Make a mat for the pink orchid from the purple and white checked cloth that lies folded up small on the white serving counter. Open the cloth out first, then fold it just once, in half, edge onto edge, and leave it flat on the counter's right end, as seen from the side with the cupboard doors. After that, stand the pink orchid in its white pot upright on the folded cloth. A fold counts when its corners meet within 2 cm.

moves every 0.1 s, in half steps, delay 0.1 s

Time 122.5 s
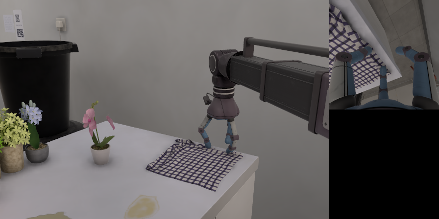C516 R543594478503600504600497492062t500461647i533519647m467520647e547532452

R504462505m501506501e501462496
R502444499t500499500m500499500e501450496
R499432498m499495499e501446496
R500430500e499446496
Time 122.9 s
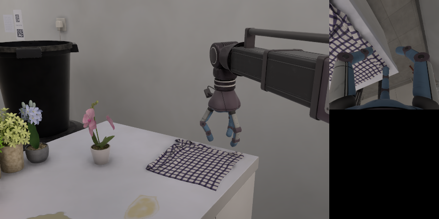C516 R543586479504600505600497492062t500462647i533519647m467523647e547524452

R498434501e499446498
R500434500e500446500
R500432500e502446499
R502434499e502446499
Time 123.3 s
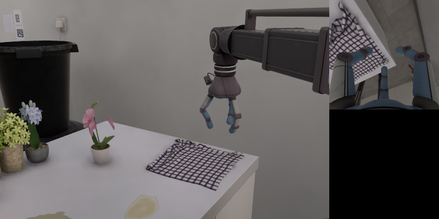C516 R543575479504600505600497492061t500462647i533519647m467520647e547514451

R500434500e502446499
R500436500e502446499
R500444500e501446502
R500458500e503458501
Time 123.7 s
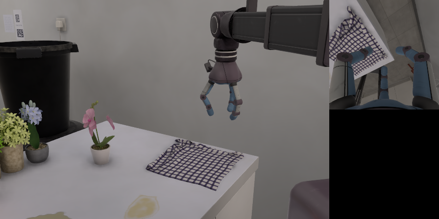C516 R543566479504600505600497492061t500462647i533519647m467520647e547504451

hold
hold
hold
R466500486506490506500t500496500i503502500m496501500
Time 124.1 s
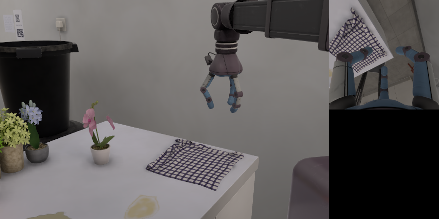C516 R543563479504600505600497492061t500462647i533519647m467520647e547502451

R433498469510480511500t500490500i508505500m492504500
R406496457514470517500t500486500i513507500m487507500
R402494457516470516500t500483500i515509500m485509500
R402494458516470516500t500483500i516509500m484509500
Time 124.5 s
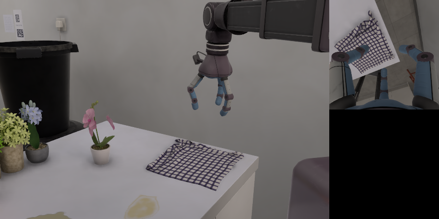C516 R529563473494599512600505507089t500447647i545526647m455526647e540502442

R404492458516470516500t500482500i516509500m484509500
R403490456514470517500t500481500i516509500m484509500
R408490459514472517500t500483500i516509499m484509499
R438492472510482511500t500491500
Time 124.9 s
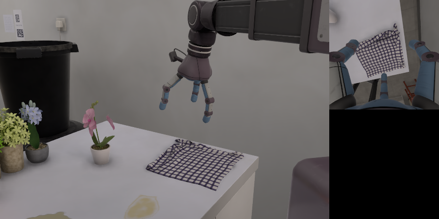C516 R511561466482597519596513525136t500423647i565538647m435537647e532502431

Rt500494499
Rt500498500m498501500
R501500502
hold
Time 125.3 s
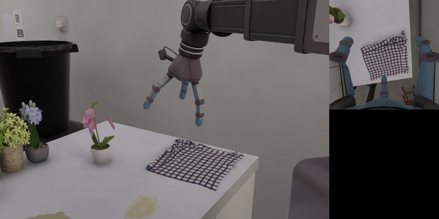C516 R507560464479596521595514529142t500418647i571541646m429541646e530502428

hold
hold
R494502494494514502500t500506499i494497500m506497500
R488504489488528502500t500511499i490494500m511494500
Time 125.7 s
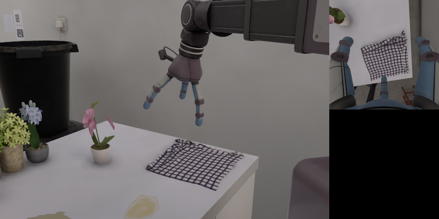C516 R507560464479596520595515527142t500420647i569540647m430540647e530502428

R482506485484540501500t500511500i489494500m511494500
R480506483484542501500t500510500i490494500m510494500
R480504483484544501500t500507500i490494500m510494500
R482504483484544501500t500505500i490494500m510494500
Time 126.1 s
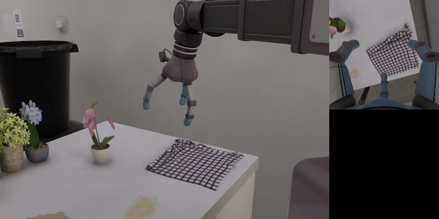C516 R504561461483597516598517501114t500434647i556532647m444532647e525502428

R482504485482542502500t500505500i490494500m510494500
R482504485482542502500t500507500i490494500m510494500
R480502485484542503500t500508500i496498500m504498500
R482502485484540501500t500509500i496498500m504498500
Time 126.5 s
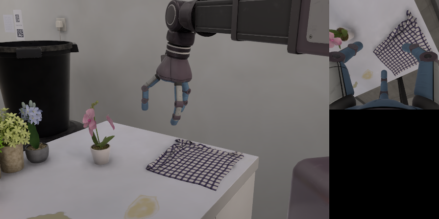C516 R500562457485598509594517470091t500443647i545526647m455526647e521502430

R488502489490528501500t500509500
Rt500498500i497498500m503498500
Rt500502500i490494499m510494499
Rt500502500i499500500m501499500
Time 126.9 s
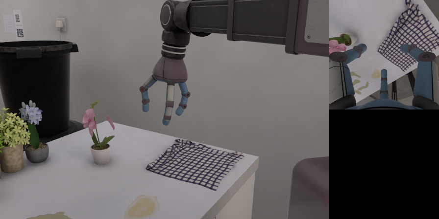C516 R499562456485599507590516460079t500447647i539522646m461522646e519502430

R500500500
Rt500503500
R500508500t500502500i502501500e501508502
R500522500m499501500e501522502
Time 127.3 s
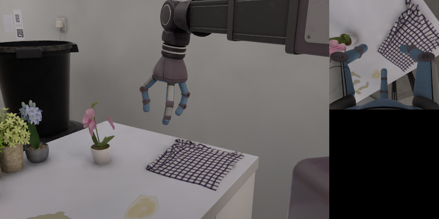C516 R499563456485599507591516461081t500450647i541524647m458524647e519502430

R500538500t500501500e501538502
R500554500e499548503
R500566500e497552503
R500568500e497554503
